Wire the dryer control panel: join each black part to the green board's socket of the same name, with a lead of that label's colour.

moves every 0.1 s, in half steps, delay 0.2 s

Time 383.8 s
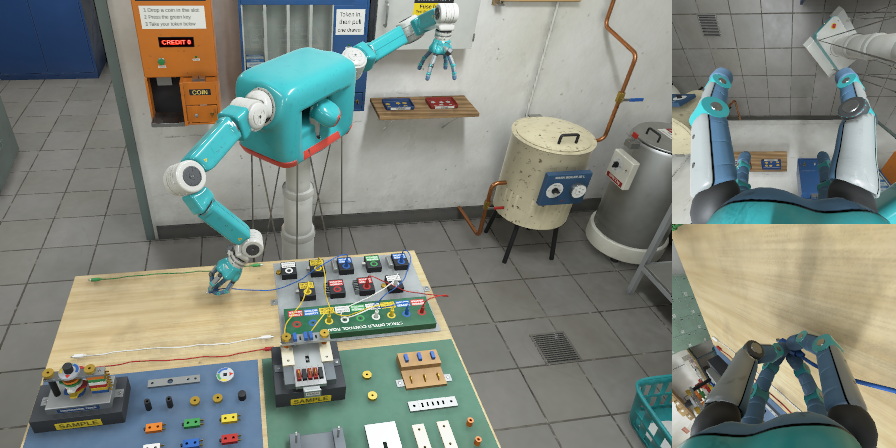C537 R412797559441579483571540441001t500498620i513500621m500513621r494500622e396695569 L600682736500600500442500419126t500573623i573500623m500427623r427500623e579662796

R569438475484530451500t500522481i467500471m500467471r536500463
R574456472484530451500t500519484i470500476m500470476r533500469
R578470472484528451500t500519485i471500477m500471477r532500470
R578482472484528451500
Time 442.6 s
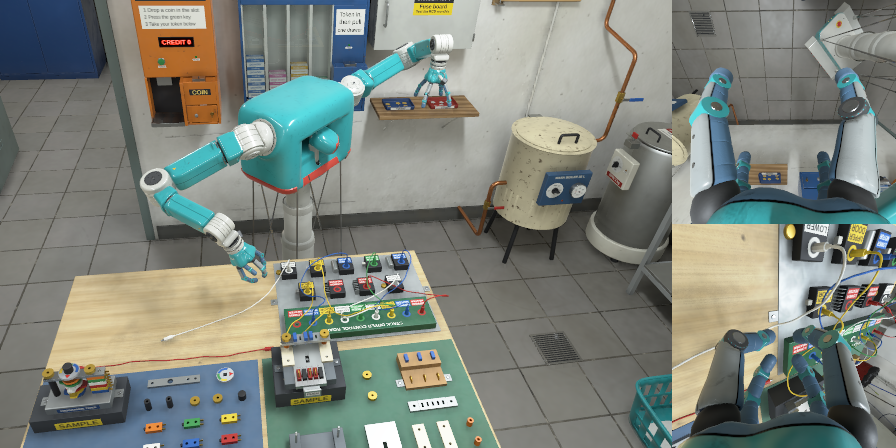C537 R445783553539592505578470445030t500478623i522500623m500522623r478500624e370728594 L600710736500600500442500419126t500573623i573500623m500427623r427500623e579689796

R449476396486496556500
R450478406486496553500
R451478417488496548500
R450478423488496544500
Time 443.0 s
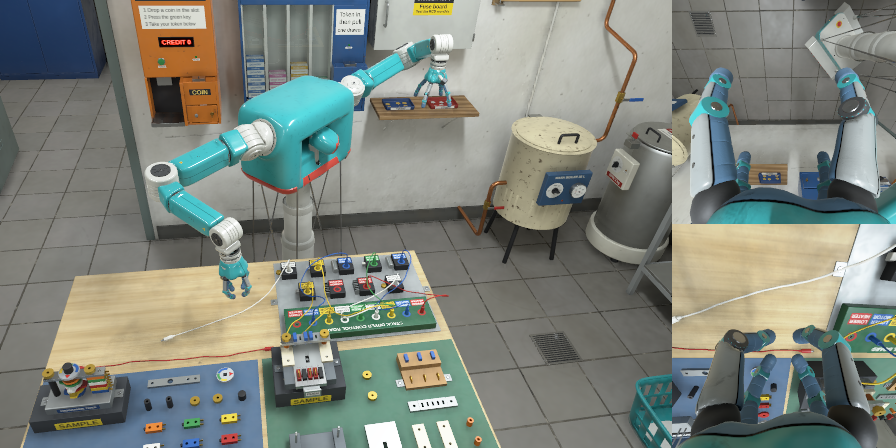C537 R433778529497600495586500450030t500478623i522500623m500522623r478500624e383711578 L600710736500600500442500419126t500573623i573500623m500427623r427500623e579689796

R448478424488496541500e542504469
R446482425488498541500e535540473
R442484420489498543500e539548471
R432480412490496544500
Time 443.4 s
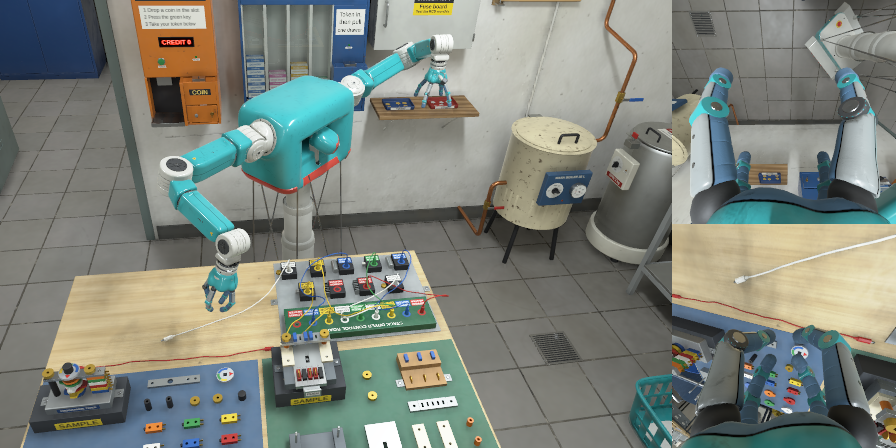C537 R421773511465593487583525451030t500478623i522500623m500522623r478500624e394710570 L601710736500600500442500419126t500573623i573500623m500427623r427500623e578689796

R428480407491496537500
R425486411492496523500
R437498428495498512500
R455510452
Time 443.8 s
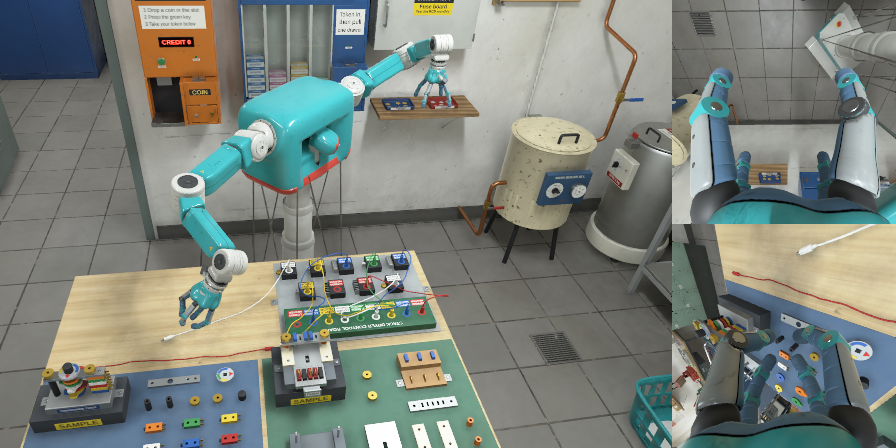C537 R405769491440578480574544450030t500478623i522500623m500522623r478500624e404718564 L601710736500600500442500419126t500573623i573500623m500427623r427500623e578689796

R476512474
R492506490
hold
hold
